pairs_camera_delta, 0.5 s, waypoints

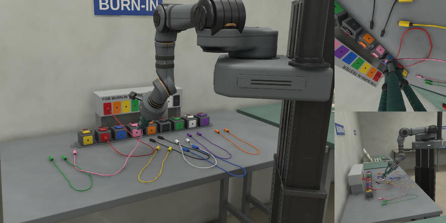R -113 61 1386, -35 50 79, 32 86 -40, 8. Base. Camera 526, 0 -96 -26

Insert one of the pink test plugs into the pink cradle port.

position x=+0 y=+36 z=+71 rotation rx=+0.0 ry=-2.1 rz=-0.5 grip=-8 | base forward=+0 left=+0 turn_left=+0.0
